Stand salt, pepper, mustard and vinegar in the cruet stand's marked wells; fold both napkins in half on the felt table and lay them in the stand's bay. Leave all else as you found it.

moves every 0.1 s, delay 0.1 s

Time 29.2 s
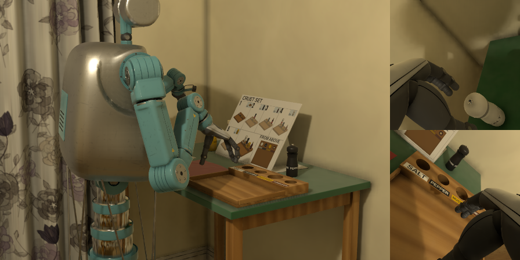C510 R520601672500600500594500534096t515488623i521606624m504606625e481598608 L488592853500600500485500401062t515491625i521415626m504415625e428572792

R499500499 L502522502
L501519500
L500512500
hold
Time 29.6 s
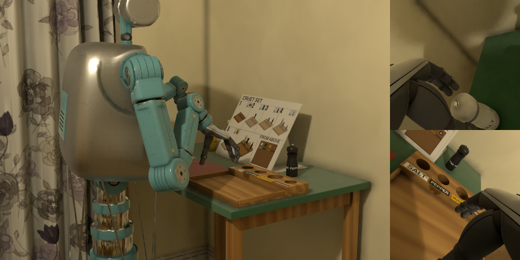C510 R520601671500600500594500534096t515488623i521606624m504606625e481598608 L490601854500600500485500401062t515491625i521415626m504415625e429574790

hold
hold
Lt500495500i500505500m500506500
Lt500489500i500511500m500511500
Lt500489500i500511500m500512500
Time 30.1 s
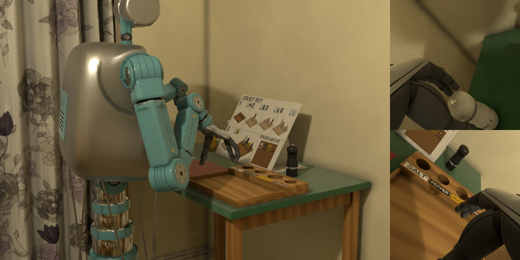C510 R520601671500600500594500534096t515488623i521606624m504606625e481598608 L490602854500600500485500401060t515491625i521416626m504416625e429575790

Lt500489500i500511500m500511500
Lt500497500i500506500m500505500
Lt500501500i500501500m500501500
Lt501486496i500509497m500504498
